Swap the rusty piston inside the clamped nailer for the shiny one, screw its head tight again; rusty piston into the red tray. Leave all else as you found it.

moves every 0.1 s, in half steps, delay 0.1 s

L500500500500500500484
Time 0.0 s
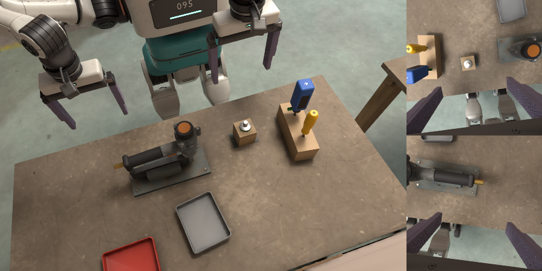C560 R420654354500600500405500469128e359599396 L514637374500600500405500469128e559582433

L517506507496502499500
L548518518490504496465
L579528532481506494500
L599536539476508494474e596520590
L609540543474510493500e600534604
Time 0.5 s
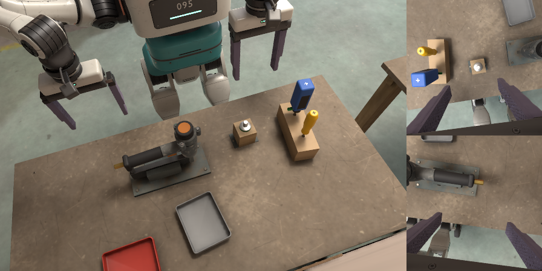C560 R420654354500600500405500469128e359599396 L526642379503599489404500472083e569583441

L612542545473510492497e598554610
L606540543474510493500e586568611
L599534539476508494500e569578606
L579528532483506495500
L555520525488504495500
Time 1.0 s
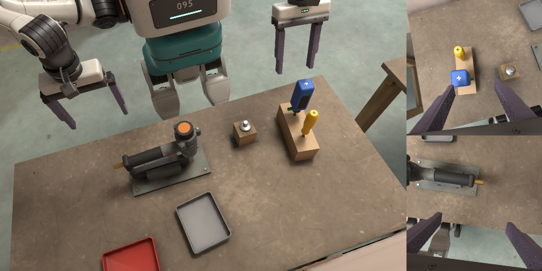C560 R420654354500600500405500469128e359599396 L555652391506593464402499481078e594599471

L531512514494502498500
L512506505
hold
L500500500
hold
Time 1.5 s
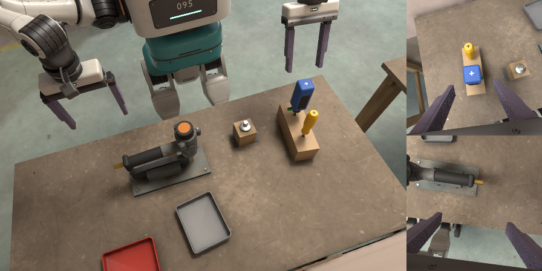C560 R420654354500600500405500469128e359599396 L560655393507591460401500483078e598608480

L504516493
L506544481
L507568471
L509576465e504514480
L509572468e502510480
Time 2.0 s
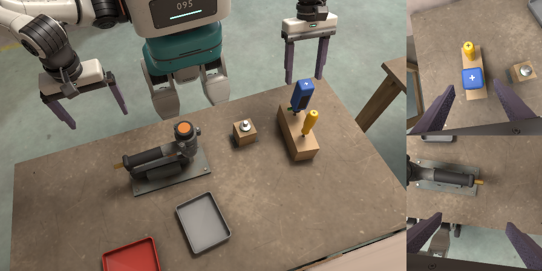C560 R420654354500600500405500469128e359599396 L562665388507592461402500483078e599610478

L505564473e502508480
L504554477e502506483
L504544480
L502528486
L500512494
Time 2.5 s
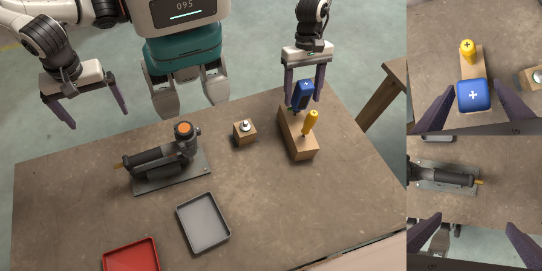C560 R420654354500600500405500469128e359599396 L563681382507592461402500483078e599612472

L500502500498500499500
L500500503498500499460
L500498500500500500460
L500498500500500500460
hold
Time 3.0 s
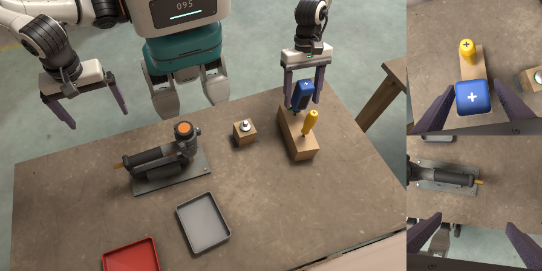C560 R420654354500600500405500469128e359599396 L563681381507591460402500483069e599613471

L500500500500500500460
L500500500500500500460
L500500500500500500490
L500500500500500500490
L500500500500500500490
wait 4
L500470500
L500440500
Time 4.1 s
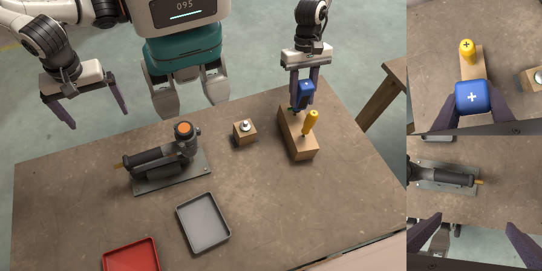C560 R420654354500600500405500469128e359599396 L563681381507591460402500483042e599613471

L498418499
L498412499
L496410499500502500500e489468501
L487414494500504500500e484462494
L459424483500510500500e479456476
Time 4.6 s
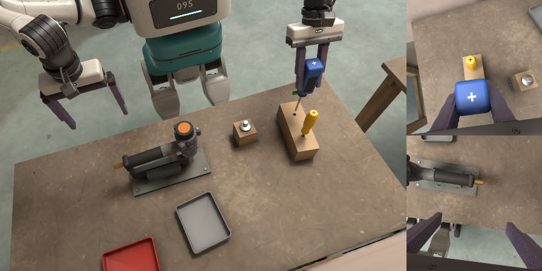C560 R420654354500600500405500469128e359599396 L563659381507592460401500484042e597607472

L430436473500516500500e470452458
L407446463498522499500e462450443
L394454457498526499500e455452436
L388456455499528502500e449456434
L387456456499530502500e445462433
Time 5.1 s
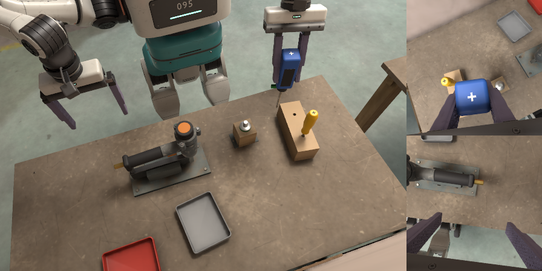C560 R420654354500600500405500469128e359599396 L540643372500592460400501503042e588593459

L388456457499528502500e439466433
L390456456499528502500e433472433
L390454456499528502500e429478435
L390456456499528502500e424482438
L397460460497526500500e424486444
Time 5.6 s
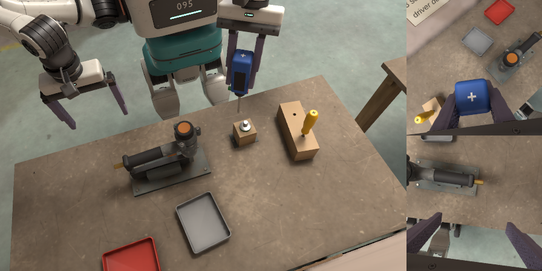C560 R420654354500600500405500469128e359599396 L509631360488592462404500530042e570585440

L410464466497522500500e429492453
L433472476499516502500e446496468
L458482484499512502500
L481488491
L494494498
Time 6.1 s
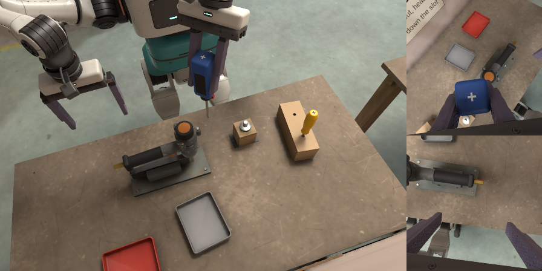C560 R420654354500600500405500469128e359599396 L490624352482592464411500545042e553583429

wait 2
L500498500
hold
L497498500
L478502494
L460508488
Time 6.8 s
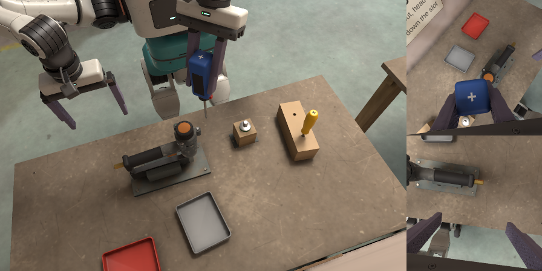C560 R420654354500600500405500469128e359599396 L489624352482591464411500545042e552583428

L467522489
L483536495
L497538500
L500530500e507504498
L498526499e503502500
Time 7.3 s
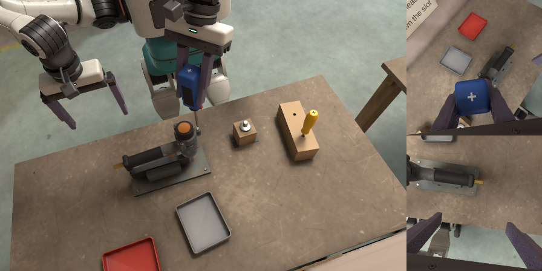C560 R420654354500600500405500469128e359599396 L483632350482591464411500545042e549585425

L498522499
L498516499
L500518497
hold
hold
